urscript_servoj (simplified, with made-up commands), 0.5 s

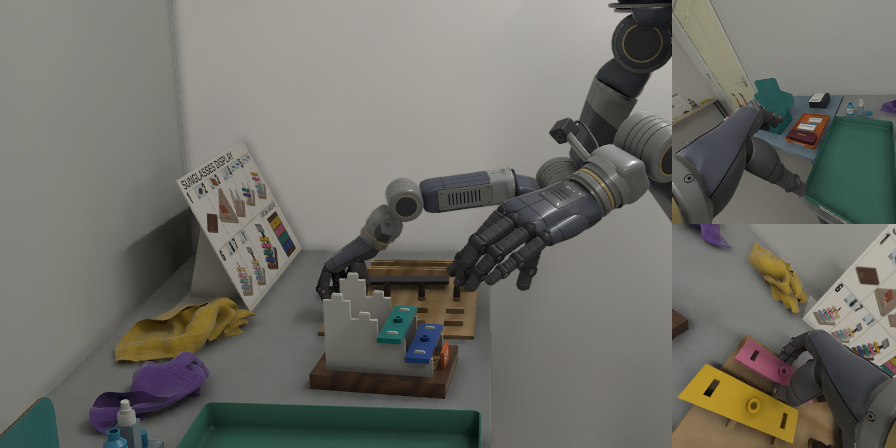R joints 30 30 -30 58 6 -48 16, 612 -324 832, 2 0 -100, 96 -28 2, 33, tips 15 22 124, 23 70 125, 6 70 125, -10 40 60, -21 39 54. L joints 14 17 17 117 14 -75 7, 512 351 1100, 46 -15 -87, -80 -49 -34, 96, tips 15 12 123, 21 -106 124, 4 -106 125, -13 -107 122, -28 -104 102. Torso joints 692. Base. Camera 791 1337 1438, -10 -96 -26, -99 11 -4
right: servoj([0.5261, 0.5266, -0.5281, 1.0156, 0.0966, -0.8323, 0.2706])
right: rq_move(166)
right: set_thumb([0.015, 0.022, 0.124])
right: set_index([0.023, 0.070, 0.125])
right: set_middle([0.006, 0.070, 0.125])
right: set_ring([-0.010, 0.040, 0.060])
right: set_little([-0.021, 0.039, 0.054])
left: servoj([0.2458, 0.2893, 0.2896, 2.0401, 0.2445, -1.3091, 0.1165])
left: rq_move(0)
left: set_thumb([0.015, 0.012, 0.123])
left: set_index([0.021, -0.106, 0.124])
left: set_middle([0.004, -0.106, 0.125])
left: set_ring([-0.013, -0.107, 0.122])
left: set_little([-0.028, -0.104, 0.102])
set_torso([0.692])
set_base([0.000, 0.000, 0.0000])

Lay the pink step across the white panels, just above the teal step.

right: servoj([0.5031, 0.5480, -0.5114, 1.2831, 0.0754, -1.1222, 0.3102])
right: rq_move(205)
right: set_thumb([0.016, 0.039, 0.120])
right: set_index([0.023, 0.063, 0.123])
right: set_middle([0.006, 0.063, 0.122])
right: set_ring([-0.010, 0.041, 0.057])
right: set_little([-0.021, 0.041, 0.051])
set_base([0.000, 0.000, 0.0001])
